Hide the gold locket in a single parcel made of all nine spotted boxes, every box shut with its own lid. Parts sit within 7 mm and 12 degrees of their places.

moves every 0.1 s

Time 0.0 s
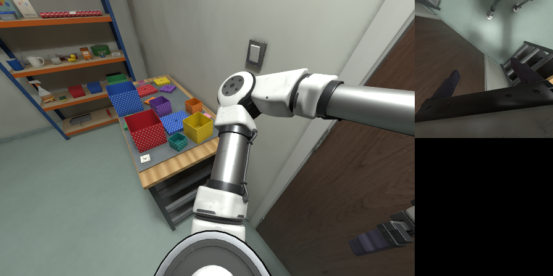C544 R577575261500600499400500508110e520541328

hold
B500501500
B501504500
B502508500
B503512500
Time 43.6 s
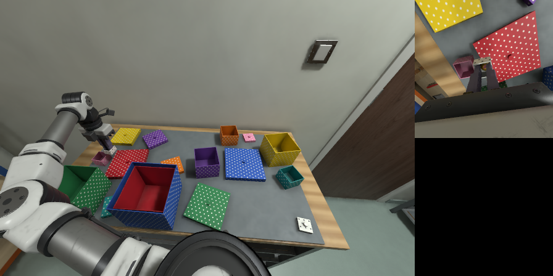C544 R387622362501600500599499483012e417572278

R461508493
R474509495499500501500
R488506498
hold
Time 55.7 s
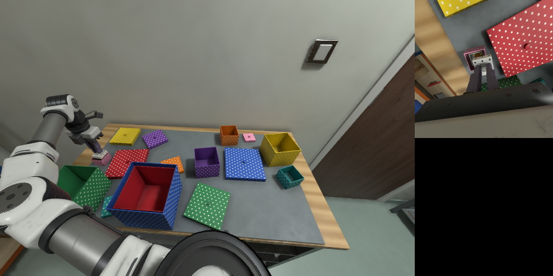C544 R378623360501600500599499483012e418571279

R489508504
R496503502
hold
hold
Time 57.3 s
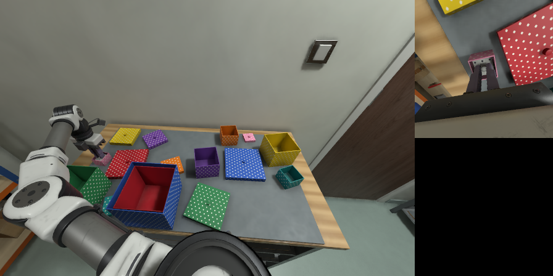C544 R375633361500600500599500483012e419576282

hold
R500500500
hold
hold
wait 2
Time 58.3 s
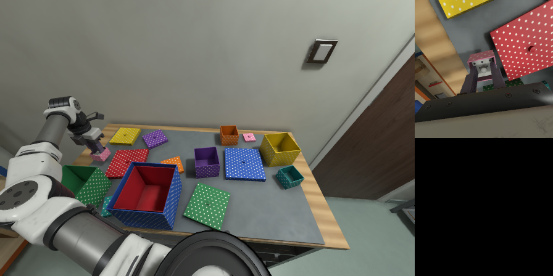C544 R380623361500600500599500483028e418572280

R548478494500497500500
R554485493500496500500
R558490493500496500500e494498480
R558491493500496500500e496498485
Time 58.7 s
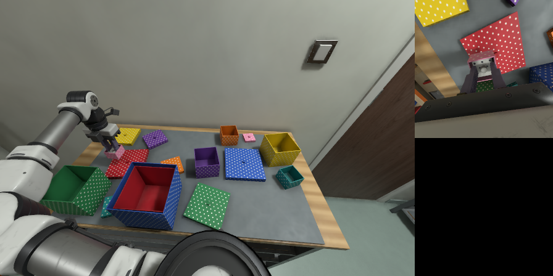C544 R402618358499600500599501488028e415568269

R558491493500496499500
R558491493500495499500
R559491493500495499500
R559491493499496500500
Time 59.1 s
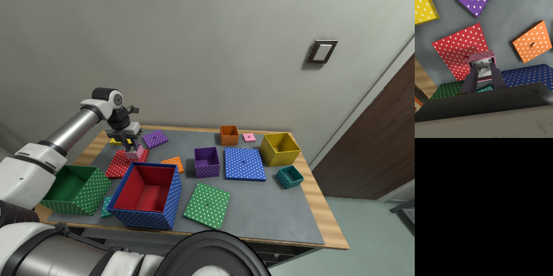C544 R426614354500600500600500495028e414566266

R558491494500496500500
R558491494500496499500
R558491493500496499500
R559491493500496499500
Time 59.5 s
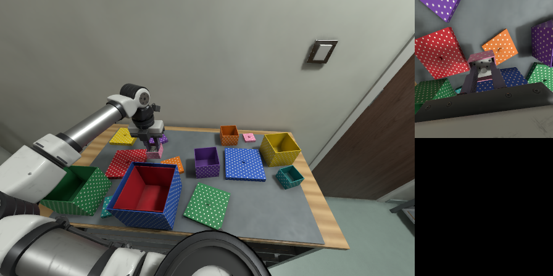C544 R450610352500600500600500500028e416562268

R558491494500496500500
R557492493500496500500
R558493493500496500500
R559493493500496499500
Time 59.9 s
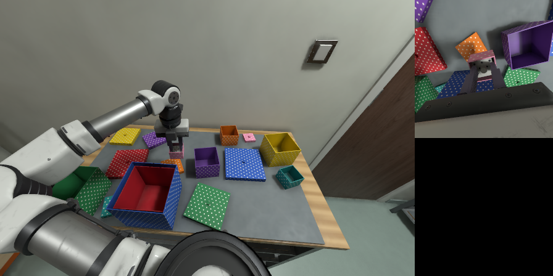C544 R474607348499600499600501506028e419557276

R559494493500496499500
R558496493500496499500
R558497493500496500500e519492534
R558497494500496500500e523491536
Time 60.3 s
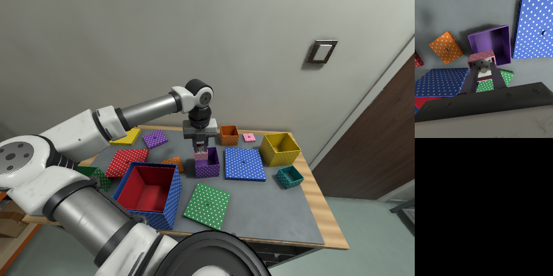C544 R498606345500600499599500512028e426553288

R558497493500496500500
R558497493500495499500
R558497493500495499500
R558497493500496499500e536492536
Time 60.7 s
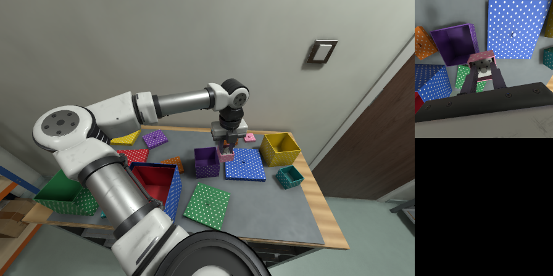C544 R522605342500600499598500519028e438547303

R559498493500496500500e538505540
R559498493500496500500e542506539
R558498493500496500500e545500534
R558497493500496499500
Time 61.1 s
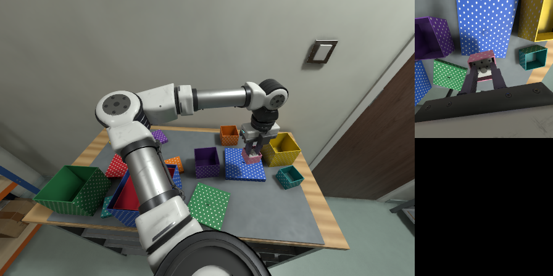C544 R546604339500600499597501524028e455548318

R558499492500496499500
R558502493500496500500e552509527
R557508493500497500500e553517526
R556515493
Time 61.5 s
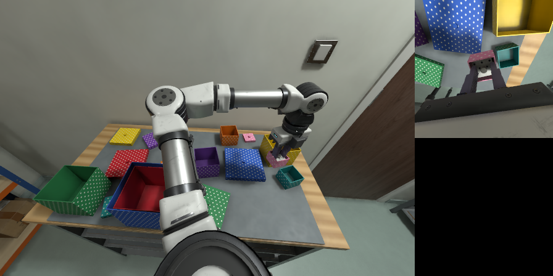C544 R569606336500600498596501529028e477550329

R550523493
R544527494
R533525496
R522520497
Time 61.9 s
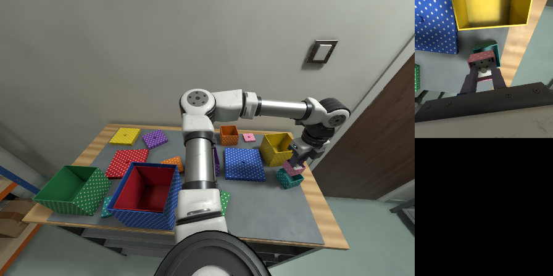C544 R586616334500600498596501529028e494554334

R510511499
hold
R500500500
hold
hold
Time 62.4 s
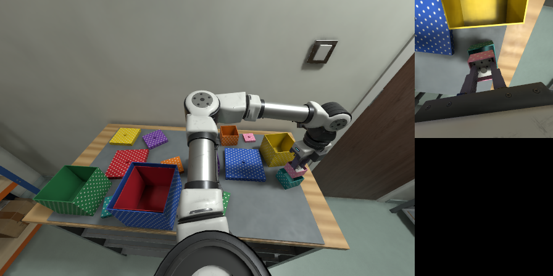C544 R587617334501600498596500529028e497555335

R499505500
R499510499500499500500
R499516499
R500520500
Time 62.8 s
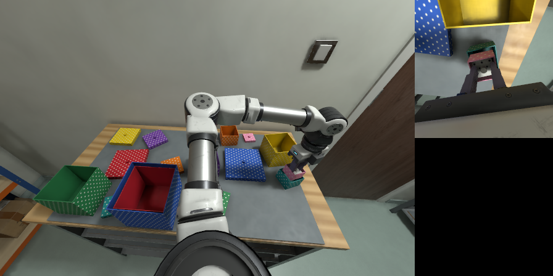C544 R587622334501600498595500530028e497557335

R501524500
R500526500
R500523499
R500518500
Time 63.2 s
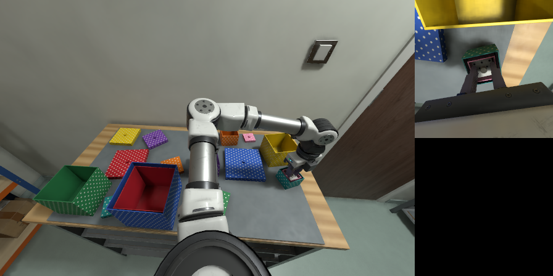C544 R587632334501600498595500530028e498561336

R500511500
R500506500500500500490
R500501500
hold
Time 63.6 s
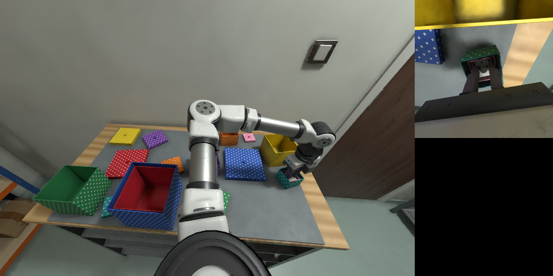C544 R587634334501600498595500530018e498563336

R500499500
hold
hold
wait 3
R500486500
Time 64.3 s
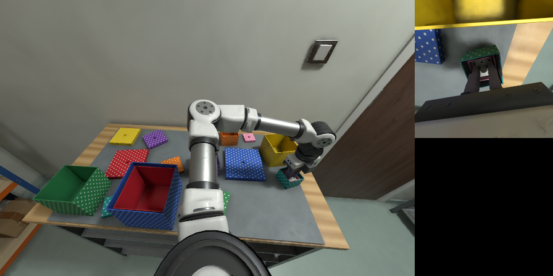C544 R587634334501600498595500530018e498563336

R499470502
R496458511e493483496
R491455522500501500510e490485496
R486462535500503500500
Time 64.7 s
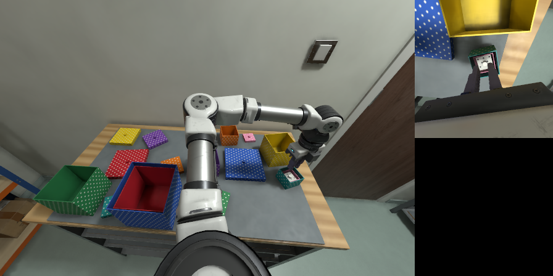C544 R586619338501600499596500529018e495557335

R481472544500505500500
R479485550500505501500
R478494552500505501500
R477500553500505500500
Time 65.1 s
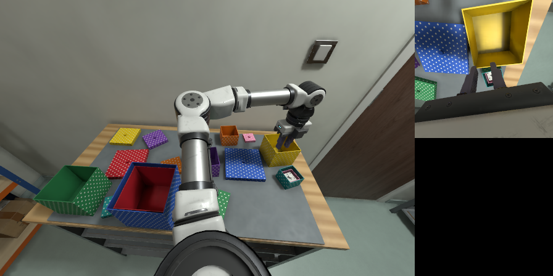C544 R578611358500600499597500523028e491555334

R477501553501505500500
R477503553501505500500
R478506552501505501500
R479516550500505500500
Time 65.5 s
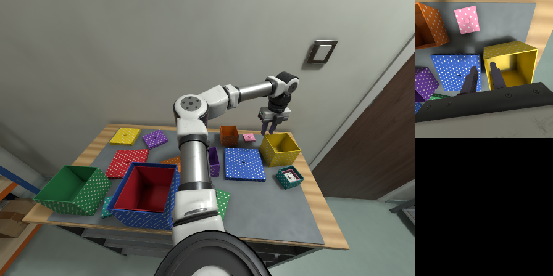C544 R568612380500600499599500516028e490558335

R481525546500505500500
R484535539
R488539531
R491534523501501500500
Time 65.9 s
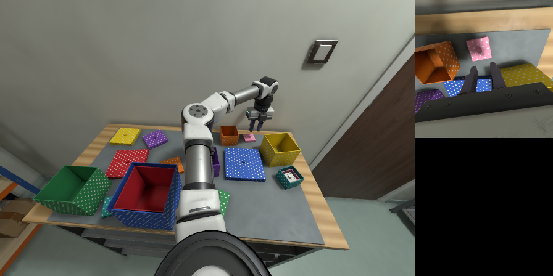C544 R561624396500600499599500511028e494567337

R494525515
R498513507
hold
hold
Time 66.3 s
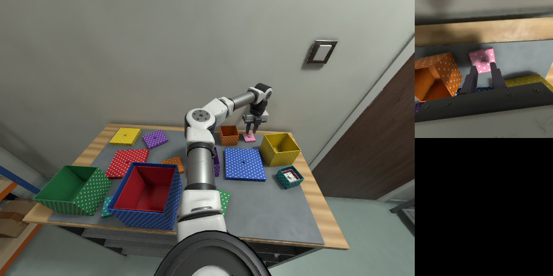C544 R560631400501600501599499510028e495570337

hold
R499506499
R499513499499501501500
R499518499
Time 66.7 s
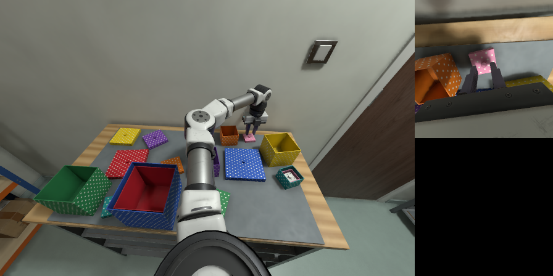C544 R559633400500600500599500510028e495571337

R500517499500501500472
R500512500
R500506500
hold
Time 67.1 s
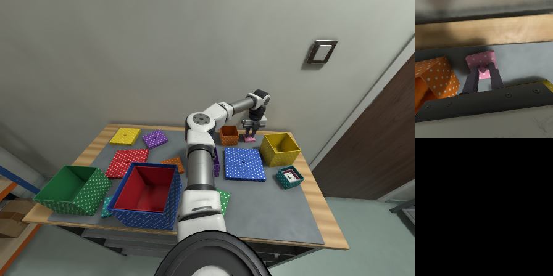C544 R559638400500600500600500509018e495574337

hold
hold
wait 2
R500488499
R501473498
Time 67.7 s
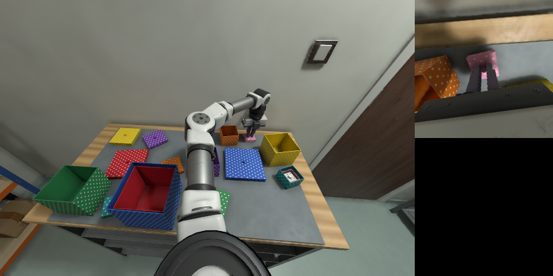C544 R559635400500600500600500509013e495573337

R503457496500499500500
R505451495
R505455494
R504465495
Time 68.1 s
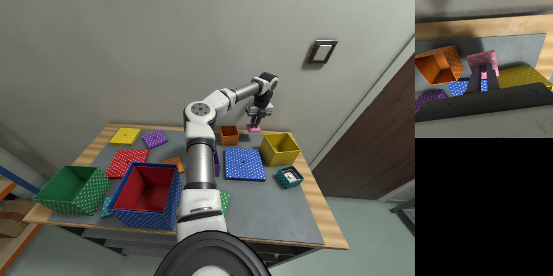C544 R561617398500600500599500510013e495564336

R502480497
hold
hold
hold
hold
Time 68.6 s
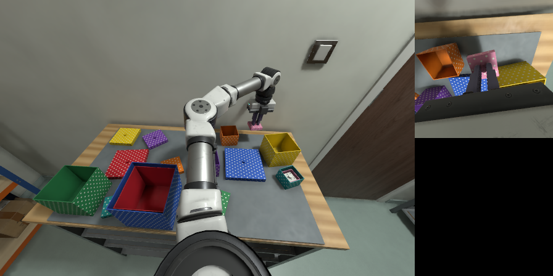C544 R561614397500600500600500510013e496561336

R500500500 B500501500
B496506500
B491515500
B485525500
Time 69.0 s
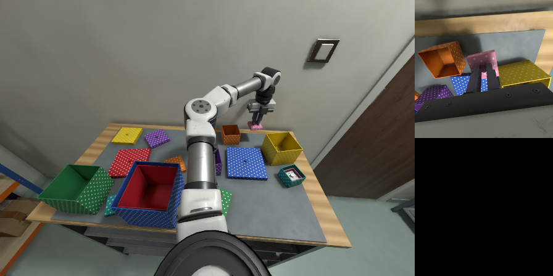C544 R561614397500600500600500510013e497561336

B482531500
B481531500
B484527500
B490518500
